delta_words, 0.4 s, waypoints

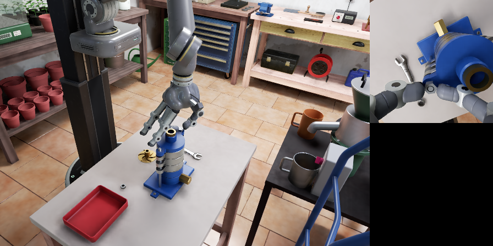R 10 531 714, 0 100 0, -87 0 -49, 15, tips 0 -22 158, 30 116 164, 0 17 160, -30 118 163. Camera 713, 3 58 82, 100 -5 0

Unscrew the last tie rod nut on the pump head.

R left 1 up 1 away 1 cw 20 open 2t500499500i500504496m500502500r500506496
